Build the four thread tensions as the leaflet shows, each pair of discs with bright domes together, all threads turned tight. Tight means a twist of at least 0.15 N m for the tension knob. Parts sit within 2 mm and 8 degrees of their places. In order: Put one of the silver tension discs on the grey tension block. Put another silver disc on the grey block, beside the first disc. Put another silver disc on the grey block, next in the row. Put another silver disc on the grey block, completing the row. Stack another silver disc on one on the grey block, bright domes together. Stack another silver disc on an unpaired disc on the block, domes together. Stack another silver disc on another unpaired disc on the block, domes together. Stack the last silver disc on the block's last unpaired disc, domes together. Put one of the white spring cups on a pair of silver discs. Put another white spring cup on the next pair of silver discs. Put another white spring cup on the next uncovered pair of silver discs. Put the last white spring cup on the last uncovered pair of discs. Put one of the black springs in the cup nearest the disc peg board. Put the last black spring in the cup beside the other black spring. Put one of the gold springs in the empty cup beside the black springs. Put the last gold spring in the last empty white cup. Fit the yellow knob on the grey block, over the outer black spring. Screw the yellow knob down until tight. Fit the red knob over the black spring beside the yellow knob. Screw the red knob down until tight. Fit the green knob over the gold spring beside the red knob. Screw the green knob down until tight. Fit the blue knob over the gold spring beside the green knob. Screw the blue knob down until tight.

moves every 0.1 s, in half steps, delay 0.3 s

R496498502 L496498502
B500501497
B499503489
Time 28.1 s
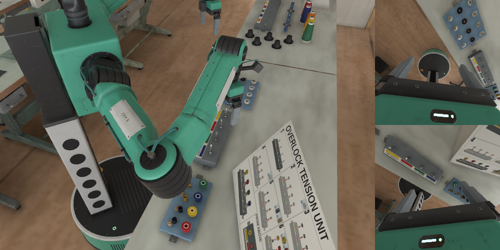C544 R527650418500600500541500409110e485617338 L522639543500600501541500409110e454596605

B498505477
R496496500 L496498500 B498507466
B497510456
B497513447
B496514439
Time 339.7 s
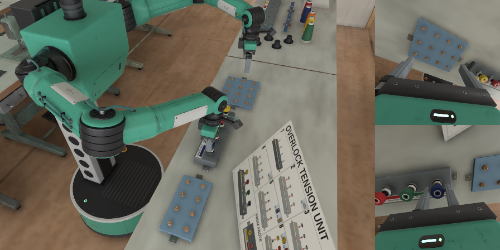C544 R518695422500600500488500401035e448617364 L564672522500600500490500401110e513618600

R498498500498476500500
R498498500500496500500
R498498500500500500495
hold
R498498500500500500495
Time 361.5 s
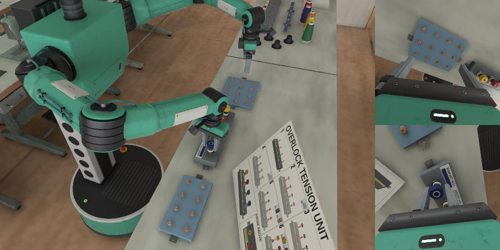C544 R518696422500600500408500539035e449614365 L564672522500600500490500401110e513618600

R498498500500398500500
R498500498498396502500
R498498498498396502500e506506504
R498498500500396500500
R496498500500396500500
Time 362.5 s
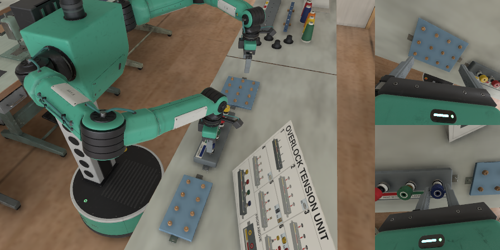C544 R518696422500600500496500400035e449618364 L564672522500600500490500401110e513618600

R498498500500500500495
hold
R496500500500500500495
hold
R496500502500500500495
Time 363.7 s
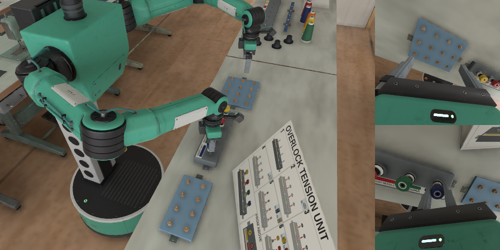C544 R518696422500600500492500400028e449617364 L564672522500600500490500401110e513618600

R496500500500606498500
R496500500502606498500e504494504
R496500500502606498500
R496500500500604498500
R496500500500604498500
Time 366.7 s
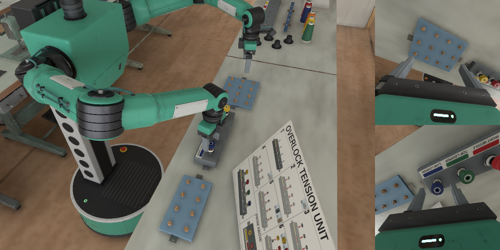C544 R518688422500600500558500582083e448603367 L564673522500600500490500401110e513618600

R447444462
R448458464
R458472471e461484479
R469482480500500502500
R485490491
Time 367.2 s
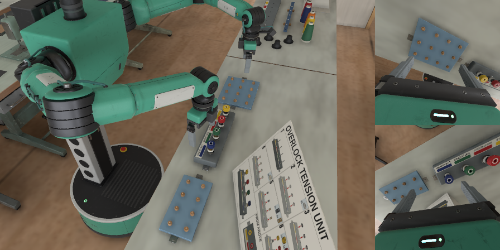C544 R507671414501600500558499582110e435595359 L564672522500600500490500401110e513618600

hold
R498498500
hold
hold
hold
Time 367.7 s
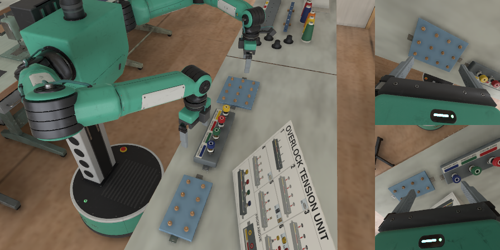C544 R504669411500600500558500582110e431593357 L564672522500600500490500401110e513619600

hold
hold
hold
hold
hold
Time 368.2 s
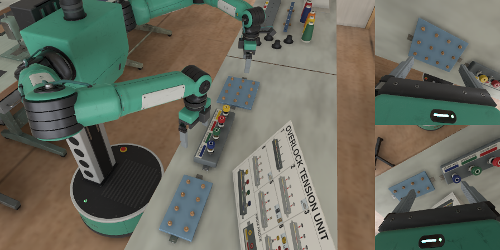C544 R504669411500600500558500582110e431593357 L564672522500600500490500401110e513618600

hold
hold
hold
hold
hold
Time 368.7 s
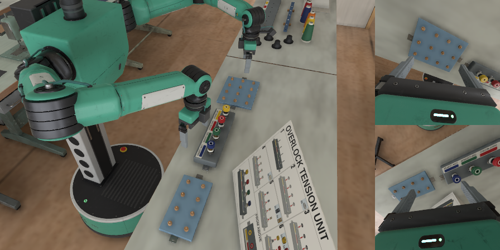C544 R504669411500600500558500582110e431593357 L564672522500600500490500401110e513618600

done
